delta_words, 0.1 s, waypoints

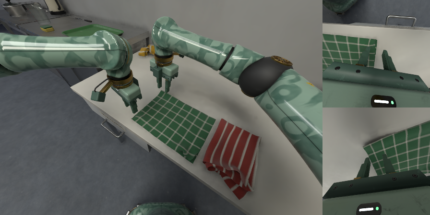R 10 320 389, 0 100 1, 73 0 -69, 36. L -118 320 272, -1 100 4, -72 -4 69, 36. Base. Head 0 50. Camera 1194, 0 77 64, 100 0 0

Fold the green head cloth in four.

R left 25 down 10 away 16 tipnear 2 ccw 7 tipright 1 L right 6 down 10 near 1 tipnear 3 ccw 7 tipright 2 B500500500 E499500
